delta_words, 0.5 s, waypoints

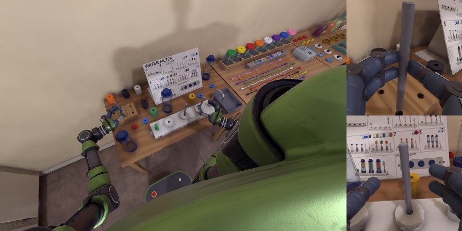R 198 678 472, -45 10 89, 89 -1 45, 61, tips 0 -40 146, 12 38 146, -12 38 146. L -340 692 448, 23 7 97, 97 0 -23, 7, tips 0 11 145, 12 -13 146, -12 -13 146. Base. Camera 830, 0 87 50, 100 0 0

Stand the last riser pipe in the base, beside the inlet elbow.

R right 0 open 1t500500500i500501500m500500500 L right 157 up 76 near 16 tipnear 13 cw 3 tipleft 9 close 7t500489495i500510496m500510496 B500500500
